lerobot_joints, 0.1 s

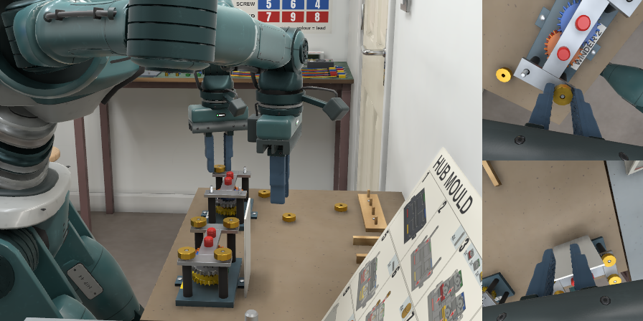R joints 101 58 -109 124 -90 79 -98, 370 -224 150, 0 0 -100, -29 -96 0, 21. L joints 95 42 -117 134 -105 70 -166, 294 140 85, 0 -1 -100, -98 -18 0, 23. Torso joints 392. Base. Camera 248 -1188 485, 6 96 -28, 100 -7 -1
{"right_j1.pos": 101.5, "right_j2.pos": 57.9, "right_j3.pos": -109.2, "right_j4.pos": 124.2, "right_j5.pos": -90.4, "right_j6.pos": 78.9, "right_j7.pos": -97.5, "right_grip.pos": 19, "left_j1.pos": 94.5, "left_j2.pos": 42.0, "left_j3.pos": -117.0, "left_j4.pos": 133.9, "left_j5.pos": -104.9, "left_j6.pos": 70.2, "left_j7.pos": -166.0, "left_grip.pos": 21, "t1.pos": 392.2, "forward.pos": 0.0, "left.pos": 0.0, "turn_left.pos": 0.0}

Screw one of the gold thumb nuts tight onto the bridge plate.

{"right_j1.pos": 101.5, "right_j2.pos": 58.0, "right_j3.pos": -109.2, "right_j4.pos": 124.2, "right_j5.pos": -90.4, "right_j6.pos": 79.0, "right_j7.pos": -97.6, "right_grip.pos": 19, "left_j1.pos": 94.7, "left_j2.pos": 41.9, "left_j3.pos": -117.2, "left_j4.pos": 133.9, "left_j5.pos": -104.8, "left_j6.pos": 70.1, "left_j7.pos": -168.4, "left_grip.pos": 35, "t1.pos": 392.2, "forward.pos": -0.1, "left.pos": 0.1, "turn_left.pos": 0.0}
